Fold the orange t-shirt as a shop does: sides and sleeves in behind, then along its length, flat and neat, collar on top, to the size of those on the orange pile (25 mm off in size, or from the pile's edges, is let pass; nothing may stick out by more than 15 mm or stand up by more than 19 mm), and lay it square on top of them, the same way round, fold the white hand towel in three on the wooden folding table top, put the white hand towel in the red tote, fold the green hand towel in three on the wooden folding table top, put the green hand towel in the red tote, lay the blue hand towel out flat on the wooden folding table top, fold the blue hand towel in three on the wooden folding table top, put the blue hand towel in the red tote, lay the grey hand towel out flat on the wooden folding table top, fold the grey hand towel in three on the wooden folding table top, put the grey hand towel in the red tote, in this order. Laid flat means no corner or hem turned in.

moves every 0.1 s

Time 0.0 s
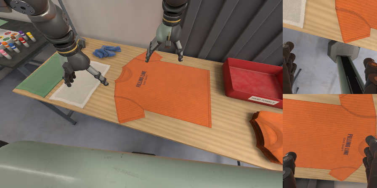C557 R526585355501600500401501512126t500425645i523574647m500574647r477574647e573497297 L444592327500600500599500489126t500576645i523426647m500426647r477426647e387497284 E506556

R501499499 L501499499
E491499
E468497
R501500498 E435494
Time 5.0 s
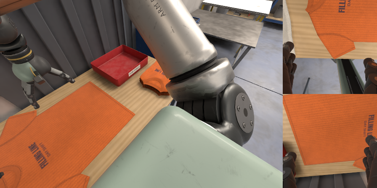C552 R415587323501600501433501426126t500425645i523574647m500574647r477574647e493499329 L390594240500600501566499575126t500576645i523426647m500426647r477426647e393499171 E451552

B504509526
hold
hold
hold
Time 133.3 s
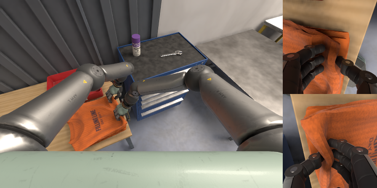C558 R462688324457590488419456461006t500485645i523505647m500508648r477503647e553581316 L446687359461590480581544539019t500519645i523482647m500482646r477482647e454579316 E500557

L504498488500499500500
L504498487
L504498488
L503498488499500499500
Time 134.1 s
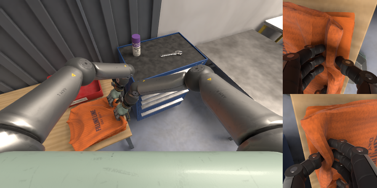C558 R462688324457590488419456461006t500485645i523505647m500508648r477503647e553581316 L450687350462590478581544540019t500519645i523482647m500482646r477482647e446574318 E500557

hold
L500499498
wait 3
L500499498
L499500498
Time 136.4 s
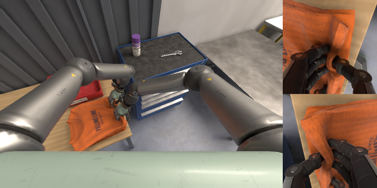C558 R462688324457590488419456461006t500485645i523505647m500508648r477503647e553581316 L450688349462590478581544540006t500512646i523492648m500489648r477495647e446575318 E500557

Li500508499m500509499r500506500
Lt500493497i500506497m500506497r500502499
Lt500484494i500509496m500509496r500505497
L500499498500500499500t500477489i500512494m500512494r500508495
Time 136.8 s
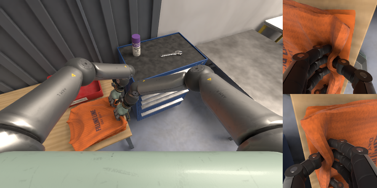C558 R462688324457590488419456461006t500485645i523505647m500508648r477503647e553581316 L450688349462590478581544540004t500511646i523495648m500490648r477499646e447575318 E500557

Lt500476489i500513494m500514494
Lt500478489
hold
L501500499t500480489
L500500500
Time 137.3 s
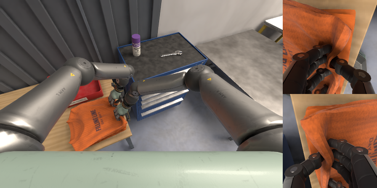C558 R462688324457590488419456461006t500485645i523505647m500508648r477503647e553581316 L450688349463590478581543540003t500509645i523495648m500488648r477502644e446574319 E500557

L499499502
R500499500 L498499503
R500498500 L498499503
L498499503i500512494
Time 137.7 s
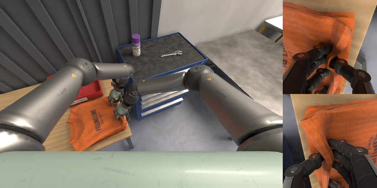C558 R462688324457590488419456461006t500485645i523505647m500508648r477503647e553581316 L449687351463590478581543540003t500509645i523495648m500488648r477502644e447575318 E500557

R501500499 L501499497
hold
hold
hold
hold
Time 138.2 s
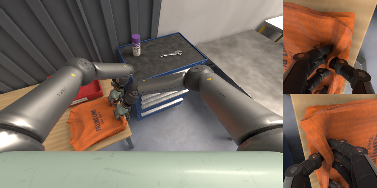C558 R462688324457590488419456461006t500485645i523505647m500508648r477503647e553581316 L450687350463590478581543540003t500509645i523496647m500488648r477502644e446574318 E500557

hold
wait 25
R498493497500500499500 L497494497
R495486496501499498500 L494487496500500499500
R492481494501499498500 L490482495501500498500
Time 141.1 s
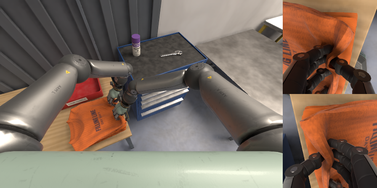C558 R461684323459591489419458460005t500485645i523504647m500508648r477503647e552579316 L448684349464591478581542540003t500509645i523496647m500488648r477503644e443572319 E500557

R489479492501500498500 L488480493501500498500
R488478492501500497500 L487478492501500498500
R486476492501500498500 L487476492501500498500
R486476491501500498500 L487476492501500498500
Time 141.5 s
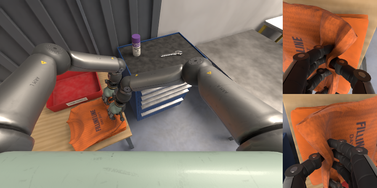C558 R456676321462592490417461459006t500485645i523504646m500508648r477502647e549574317 L443676347466592480583539540003t500509645i523497647m500488648r477503644e429562320 E500557

R486477491501500498500 L486477492501500498500
R486478491501500498500 L486477492501500498500
R486478491501500498500e483484501 L486477492501500498500
R487477492501500498500 L487477492e481479494
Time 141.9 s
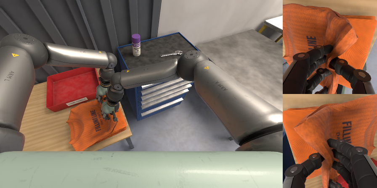C558 R449665317465593492416465459006t500485645i523504646m500508648r477502647e543568318 L436665343469593482584536541003t500509645i523497647m500488648r477503644e416554318 E500557

R488475492 L488476492500500498500e484474496
R489475492501500499500 L489475493500499498500e484477494
R490475493501500498500 L490474493501499499500e484480493
R490474494 L490475493501500499500
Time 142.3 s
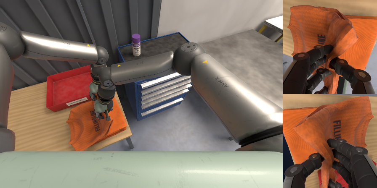C558 R444655315467594493415467458006t500485645i523504646m500508648r477502647e537561318 L431655341472594483585533542003t500509645i523497647m500488648r477503644e408544316 E500557

R491474493500500498500 L490474494500500498500
R491475493501500498500 L490474494500500498500
R491475494 L491474495501500499500e489479491
R491474494501500499500 L492474494501500499500e492476491
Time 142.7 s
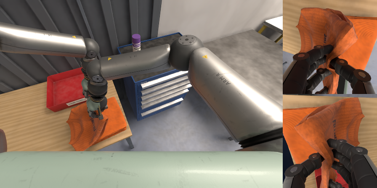C558 R440645313469595494415470458006t500485645i523504646m500508648r477502647e533555318 L427645339474595484586531542003t500509645i523497647m500488648r477503644e401535311 E500557

R492474493501500498500 L492474494e489478489
R493474494 L493474495501500498500
R493473495500500498500 L493474495
R495473496 L495473496500500499500
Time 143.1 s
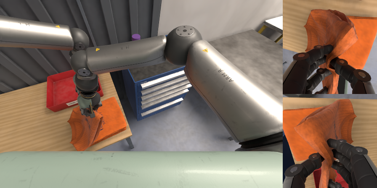C558 R436634311472596495414472458006t500485645i523503646m500508648r477502647e528548316 L423634337476596485586528542003t500509645i523497647m500488648r477503644e395527306 E500557

R497472497501500499500 L497472498500500499500e495481490
R499472497501500499500 L499472498e499476490
R500471497501500499500 L500471498501500499500e500478490
R500472497501500499500 L500471498e497483490
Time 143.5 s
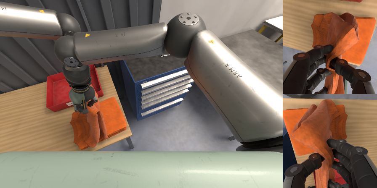C558 R435622310473596496413474457006t500485645i523503646m500508648r477502647e527540315 L422622337478597486587526542003t500509645i523497647m500488648r477503644e393517300 E500557

R499472498501500498500 L499472498500500499500e499482490
R498472498e494476493 L498472498500500499500e502479490
R499472497500500499500e495471492 L498472499501499499500e501481489
R500473497501500499500 L500473498501499499500e500485490
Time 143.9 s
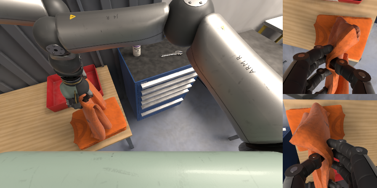C558 R434611310475597497413476457006t500485645i523503646m500508648r477502647e525530312 L421611336480597487587524543003t500509645i523497647m500488648r477503644e393509295 E500557

R500475497501500499500 L500475498500500499500e502484490
R500478498500500499500e496481492 L500478498500500499500e505482491
R501482498500500499500e497479491 L500482499e504487493
R501489499e498487494 L501489499e502494497
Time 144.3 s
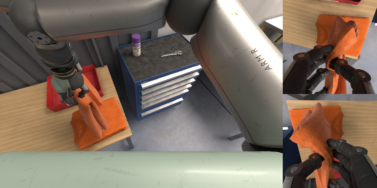C558 R433601310477597498412478457006t500485645i523503646m500508648r477502647e524521309 L421601336481597487587522543003t500509645i523497647m500488648r477503644e393502291 E500557

hold
hold
hold
R502499498
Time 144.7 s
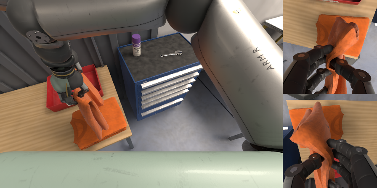C558 R433601310477597497412478457006t500485645i523503646m500508648r477502647e524520309 L421601336481597487587522543003t500509645i523497647m500488648r477503644e393502290 E500557

hold
hold
hold
hold
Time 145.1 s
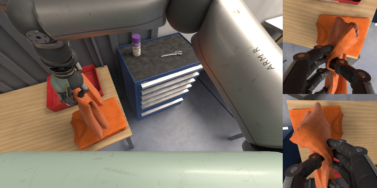C558 R433600310477597497412478457006t500485645i523503646m500508648r477502647e524520309 L421600336481597487587523543003t500509645i523497647m500488648r477503644e393502291 E500557

hold
hold
hold
hold
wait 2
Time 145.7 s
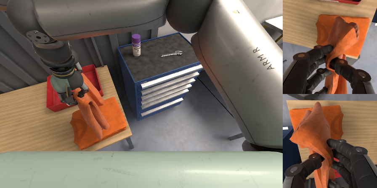C558 R433601310477597497412478457006t500485645i523503646m500508648r477502647e524520309 L421601336481597487587523543003t500509645i523497647m500488648r477503644e393502291 E500557

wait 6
R501499498500501500500 L501498499501499500500
R501499498499504500500 L501498499501497500500
R502499498499506500500 L501499498501494501500
R502499499498507500500 L502499498502492501500
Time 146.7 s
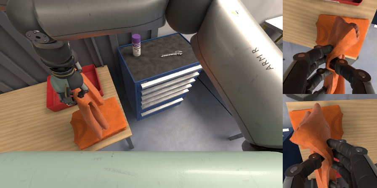C558 R433601310477597498410478461006t500485645i523503646m500508648r477502647e524521309 L421600336482597487585522547003t500509645i523497647m500488648r477503644e393502290 E500557

R502498499498508500500 L502499498502492501500
R502498498498509500500 L501498498502492501500
R502499498498509500500 L501498498502491501500
R502499498498508500500 L502499499502491501500
